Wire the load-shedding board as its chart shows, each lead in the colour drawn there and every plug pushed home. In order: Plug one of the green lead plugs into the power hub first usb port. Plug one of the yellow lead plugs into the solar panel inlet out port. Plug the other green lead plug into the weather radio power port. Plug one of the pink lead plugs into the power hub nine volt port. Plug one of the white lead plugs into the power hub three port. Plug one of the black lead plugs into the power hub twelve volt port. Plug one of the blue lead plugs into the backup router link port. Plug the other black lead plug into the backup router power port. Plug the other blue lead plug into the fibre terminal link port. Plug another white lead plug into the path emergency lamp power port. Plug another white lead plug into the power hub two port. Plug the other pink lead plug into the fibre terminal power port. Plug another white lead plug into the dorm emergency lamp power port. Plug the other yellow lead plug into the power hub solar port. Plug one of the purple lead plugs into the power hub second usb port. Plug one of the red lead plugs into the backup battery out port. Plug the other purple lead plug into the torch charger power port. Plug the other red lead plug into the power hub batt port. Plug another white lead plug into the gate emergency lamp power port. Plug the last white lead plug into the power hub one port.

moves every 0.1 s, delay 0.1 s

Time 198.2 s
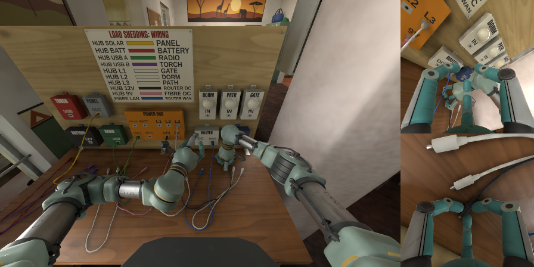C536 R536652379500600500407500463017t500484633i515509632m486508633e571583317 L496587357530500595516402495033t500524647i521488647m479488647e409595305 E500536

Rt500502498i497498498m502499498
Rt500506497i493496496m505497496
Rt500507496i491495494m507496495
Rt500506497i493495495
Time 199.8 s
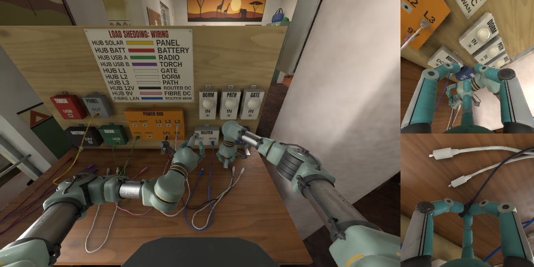C536 R536640374500600501404501471010t500484632i510507630m491506630e580576317 L497587356531500595515401495033t500524647i521488647m479488647e411597305 E500536

R500436472500521500500 L538496477495506486500e534517504
R498434473500526500500t500506496i496496496m504496496 L547496473494507483500e543524502
R496434474500530500500 L550498471493507482500e547526499
R496437476499533500500 L548504475494506484500
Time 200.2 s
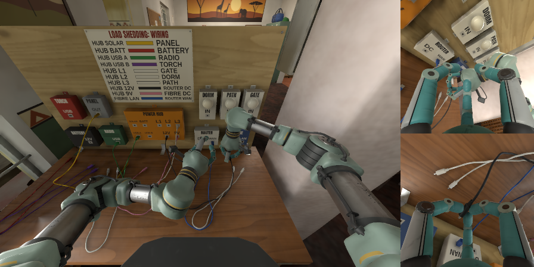C536 R536619365500600502400500496010t500484632i509507630m492507630e588561316 L510586349537501593498400501033t500524647i521488647m479488647e424604306 E500536

R496443479499532500500 L542511481495504488500
R496454484499528500500 L532516490
R496465488500521500500 L522516495
R497479493500513500500 L511511498500501499500
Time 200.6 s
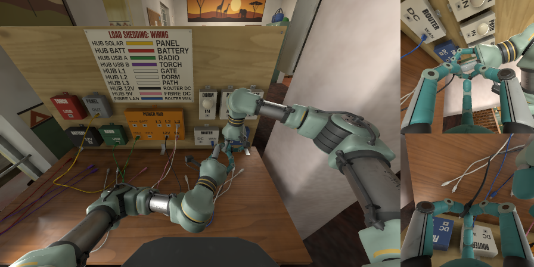C536 R534601359501600502405500531009t500484632i509507630m492507630e590545315 L524590343541500591485401507033t500524647i521488647m479488647e435611304 E500536

L504506499
R499496498
R499498499499500500500
hold
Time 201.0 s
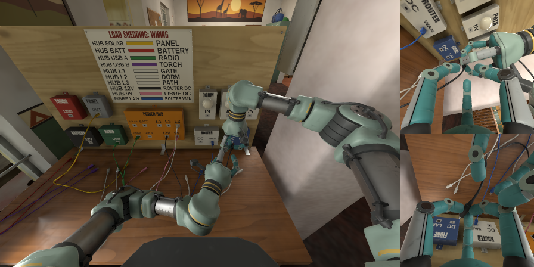C536 R534598358501600501408500539009t500484632i509507630m492507630e590543315 L526593343542500591484402508033t500524647i521488647m479488647e436611304 E500536

hold
hold
hold
hold
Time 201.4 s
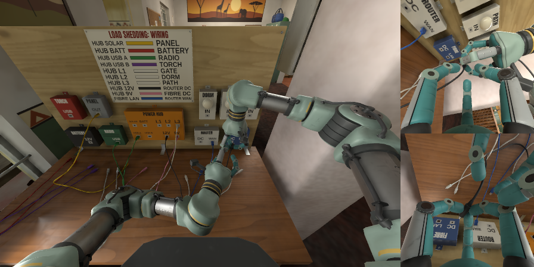C536 R534598358501600501408500539009t500484632i509507630m492507630e590543315 L526593343542500591485401507033t500524647i521488647m479488647e436611304 E500536

R498498499 L498498499
hold
hold
hold
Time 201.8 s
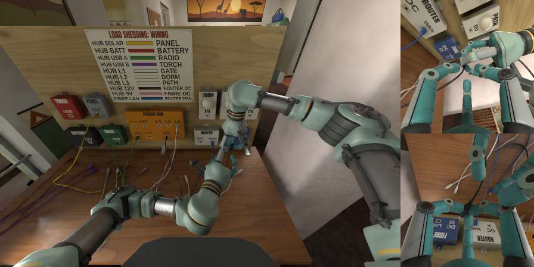C536 R534598358501600501408500539009t500484632i509507630m492507630e589543315 L526593343542500591485401507033t500524647i521488647m479488647e436611304 E500536

hold
L505502503501499500500t500495500i495503500m504502500
L510506508501498499500
L514507513501497499500t500495500i495503500m504503500
L514506515501498499500t500496500m504503500
